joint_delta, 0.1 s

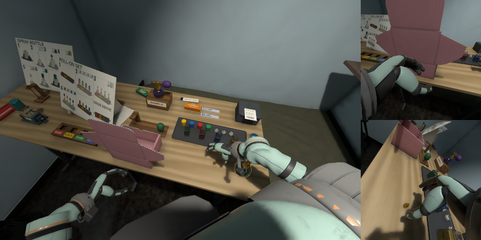R joints -27 48 -4 130 58 -56 16, 269 -300 61, 2 8 -100, 93 37 5, 70, tips 12 -2 105, 20 81 106, 5 81 105. L joints 8 54 -47 137 28 -48 99, 295 75 136, -5 -72 -70, -100 7 0, 39, tips 12 -14 104, 20 -65 105, 5 -66 105. Torso joints 327. Base. Head -24 48. Camera 86 -32 652, 57 -27 -77, -41 -91 2

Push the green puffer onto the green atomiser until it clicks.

R594545493496613434576499t500500500i500500500m500500500 L501500500499500501500501t500500500m500501500 B500500500 E501500
